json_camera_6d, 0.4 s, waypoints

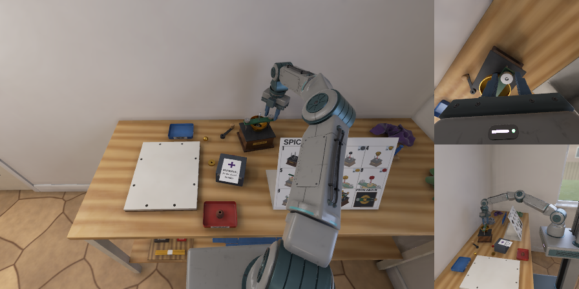R 254 -136 974, 0 66 75, 75 49 -43, 37. Base. Head -3 49. Camera 801, 0 -66 -75
{"arm": {"position": [0.254, -0.136, 0.974], "rotation": [0.657, -0.566, 0.497, 0.753, 0.495, -0.433], "gripper": 0.037}, "base": [0.000, 0.000, 0.000], "head": [-0.051, 0.849]}

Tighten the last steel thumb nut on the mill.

{"arm": {"position": [0.254, -0.136, 0.974], "rotation": [0.699, -0.538, 0.472, 0.715, 0.525, -0.461], "gripper": 0.000}, "base": [0.001, 0.000, 0.000], "head": [-0.051, 0.849]}
